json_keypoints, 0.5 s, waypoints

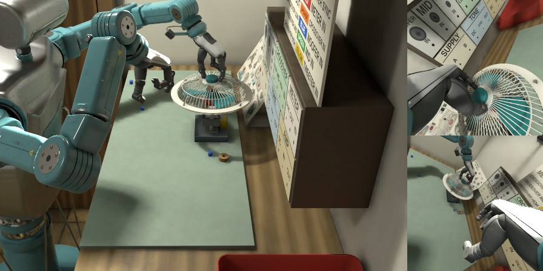R 468 -164 1145, 0 0 -100, 71 71 0, 40, tips 15 9 115, 15 84 117, 6 44 74. L 614 205 1015, 3 -2 -100, -87 49 -4, 28, tips 14 -16 124, 15 -73 125, 6 -45 63. Base. Camera 572 -1144 1671, 1 84 -54, 100 -1 1
{"right": {"points": [468.1, -163.9, 1264.6, 447.2, -184.9, 1144.5, 489.6, -142.7, 1144.7], "thumb": [15.3, 9.2, 115.2], "index": [14.8, 84.5, 116.7], "middle": [6.0, 43.6, 74.4]}, "left": {"points": [610.3, 207.5, 1135.3, 592.9, 217.1, 1014.5, 634.8, 193.3, 1016.2], "thumb": [14.5, -15.9, 124.4], "index": [14.7, -73.4, 125.2], "middle": [6.4, -44.7, 62.7]}, "base": [0.0, 0.0, 0.000]}

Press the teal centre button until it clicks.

{"right": {"points": [467.8, -163.9, 1264.6, 447.2, -184.7, 1144.5, 489.2, -142.9, 1144.6], "thumb": [15.1, 9.3, 115.2], "middle": [6.0, 43.6, 74.3]}, "left": {"points": [610.6, 207.4, 1143.3, 589.5, 219.0, 1022.9, 635.1, 193.1, 1023.8], "thumb": [14.6, -14.0, 124.4], "index": [14.7, -78.5, 125.2], "middle": [6.4, -43.9, 74.1]}, "base": [0.0, -0.1, 0.000]}
